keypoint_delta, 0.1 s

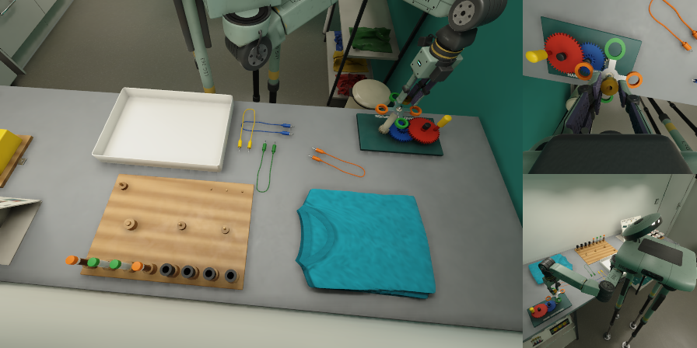R 433 534 515, -1 100 1, -99 -1 -12, 27. Base. Camera 720, 0 90 44, 100 0 0

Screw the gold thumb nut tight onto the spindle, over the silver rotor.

R499505499475500497528501503 B500500500
